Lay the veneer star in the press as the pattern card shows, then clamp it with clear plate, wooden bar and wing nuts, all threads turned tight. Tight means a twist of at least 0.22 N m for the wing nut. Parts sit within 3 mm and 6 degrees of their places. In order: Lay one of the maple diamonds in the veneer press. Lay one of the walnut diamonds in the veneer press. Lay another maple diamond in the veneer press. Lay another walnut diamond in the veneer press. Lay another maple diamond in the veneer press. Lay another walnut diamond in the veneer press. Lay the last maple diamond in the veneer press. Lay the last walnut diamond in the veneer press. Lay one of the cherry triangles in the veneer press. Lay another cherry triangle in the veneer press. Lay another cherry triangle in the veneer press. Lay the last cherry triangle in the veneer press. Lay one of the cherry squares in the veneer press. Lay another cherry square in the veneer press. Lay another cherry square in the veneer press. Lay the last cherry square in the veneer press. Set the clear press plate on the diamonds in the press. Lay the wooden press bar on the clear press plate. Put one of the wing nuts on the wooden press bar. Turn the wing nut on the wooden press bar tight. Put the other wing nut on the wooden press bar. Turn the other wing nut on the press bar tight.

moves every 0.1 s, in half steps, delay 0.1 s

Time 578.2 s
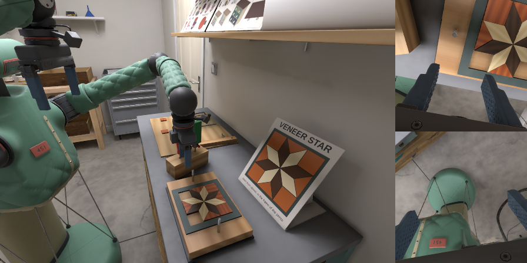C527 R414539368500600500498500400110e380522254 L488599389501600500535500406054e450533509

L413482573e473492575
L425496587499502502500e471502586
L438506596
L450514604
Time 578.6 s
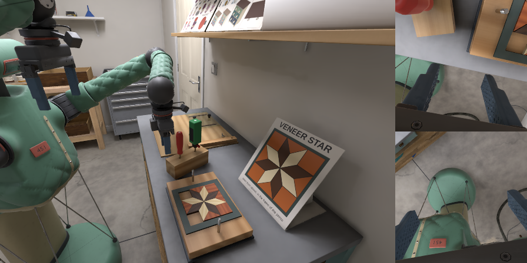C527 R414539368500600500498500400110e381522254 L470596403501600500534500406054e443529526

L459520604502502501500
L466522609e459526597
L468520610e453526596
L471518612e447530597
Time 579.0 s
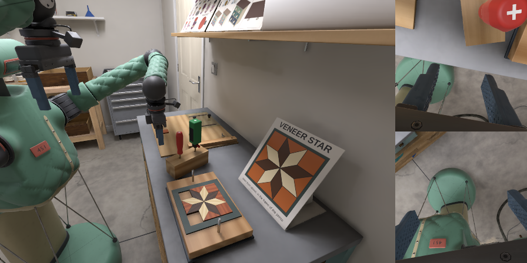C527 R415539368500600500498500400110e380523254 L461600427501600500533500406054e431534552

L475518610e445536598
L478516609500502500500e442538591
L478518612e434542591
L479518610e431542586
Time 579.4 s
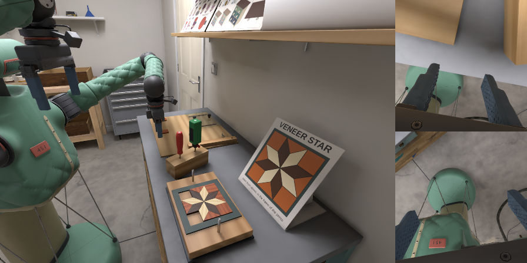C527 R414539368500600500498500400110e380523254 L456604450501600500532499405054e417541573

L479516610e425542583
L481514611502502501500
L481516611
L483516608
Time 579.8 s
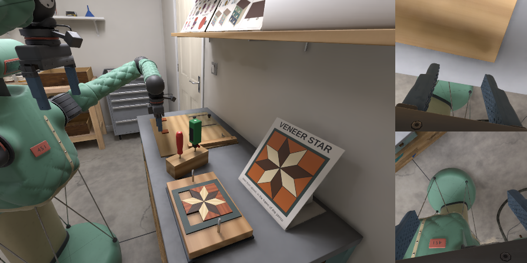C527 R414539368500600500498500400110e380523254 L452608473500600500531500405054e400551591

L483516608e414548564
L486514607500502500500e411546557
L484514611e406548554
L483516608
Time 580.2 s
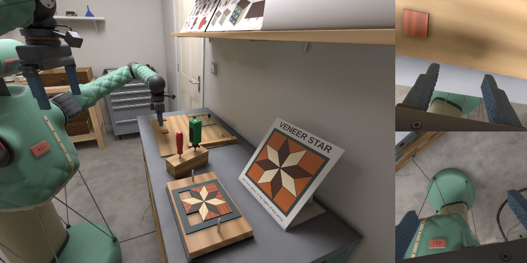C527 R415539368500600500498500400110e380523254 L449612494500600499530499405054e384559602

L484516606
L485516609503502499500
L485514612
L485514609
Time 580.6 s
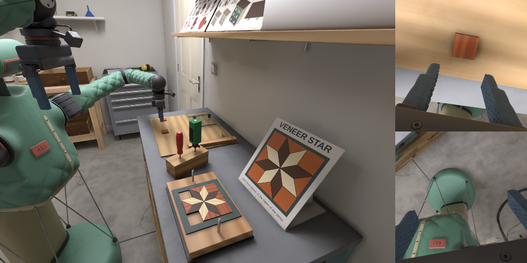C527 R415539368500600500498500400110e380523254 L446616520500600500529499404054e358574613

L486514607
L484516606
L485520605
L486526600
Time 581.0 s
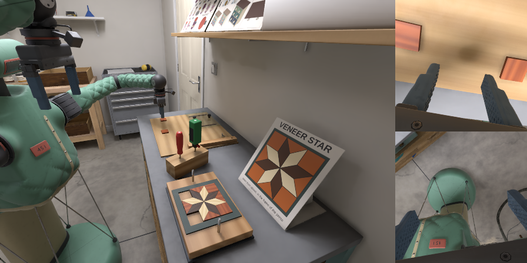C527 R414539368500600500498500400110e380523254 L443620543500600500529499404054e340584617

L487532591
L489532565
L495528534
L498516511
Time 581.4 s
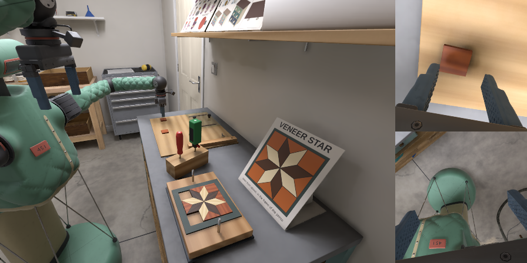C527 R414539368500600500497500400110e380523254 L441626559500600500529500404054e330588617

L499504502
L497498498500500500500
L497496498
hold
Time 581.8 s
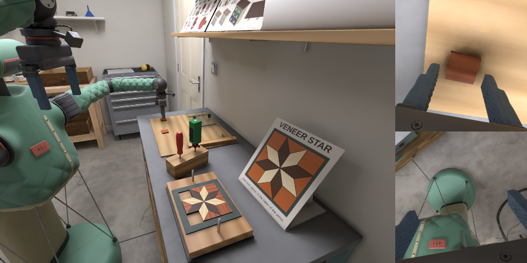C527 R415539368500600500498500400110e380523254 L441629561500600500529500404054e329589617

L500502496
L499508494
L499516494e508504498
L498522496e506504499
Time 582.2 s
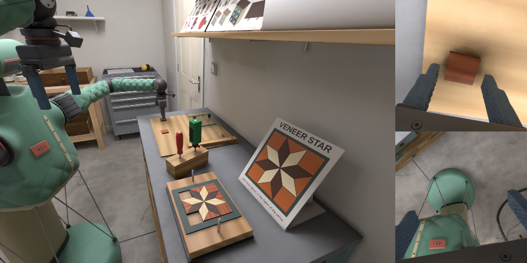C527 R415539368500600500498500400110e380523254 L441630560500600500529500404054e329588617

L497520498e506504499
L497514498
hold
hold
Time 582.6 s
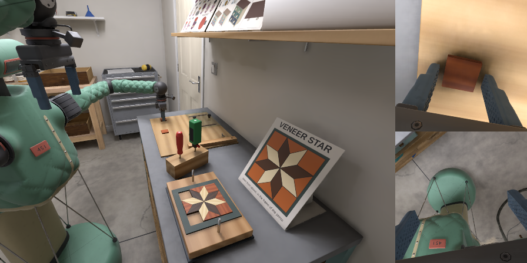C527 R414539368500600500498500400110e380523254 L441635560500600500529500404054e329590617

hold
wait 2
L498496496
L499496494
hold
